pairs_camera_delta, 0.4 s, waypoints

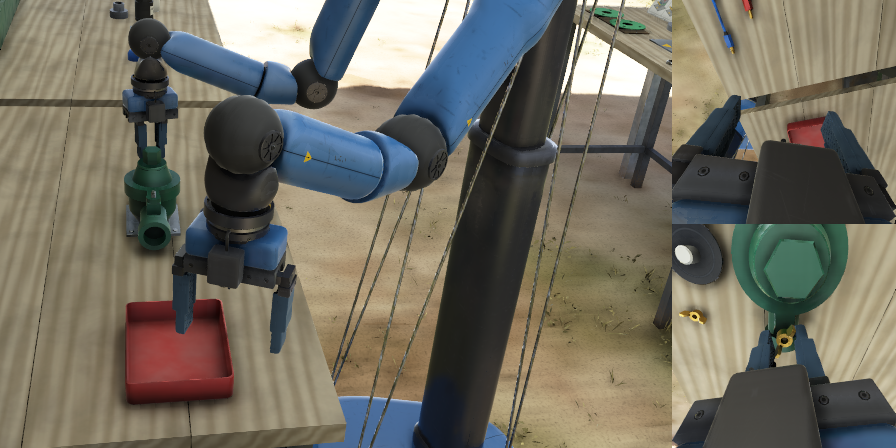R -361 -142 1643, -9 87 48, -89 14 -43, 26. L -113 112 906, -11 88 46, -98 -19 12, 94. Camera 810, 9 -87 -48

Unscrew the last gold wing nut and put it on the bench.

R: position x=+1 y=-7 z=-6 rotation rx=+1.7 ry=-14.6 rz=-7.9 grip=-26 | L: position x=+1 y=+0 z=-1 rotation rx=-0.2 ry=+0.1 rz=-0.1
